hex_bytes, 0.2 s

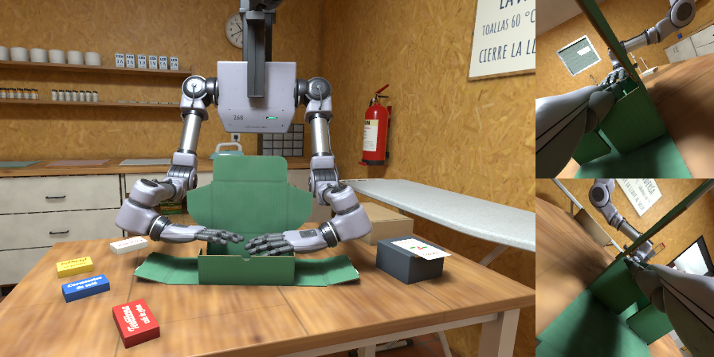R -146 362 787, 49 86 -14, 87 -48 8, 30, tips 57 103 75, 30 143 97, 5 153 102, -20 144 97, -44 122 85. L 36 370 796, -47 88 6, 87 46 17, 29, tips 56 -104 74, 30 -143 97, 5 -153 102, -20 -145 97, -44 -122 86. Base. Camera 380, 0 17 98, 100 -2 0

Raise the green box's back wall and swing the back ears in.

800800800800800800B097DE8087FF8008008008008008008008008008008008008077FD7FF800800800AF6800800800800800800800800800800800800800800800800800800
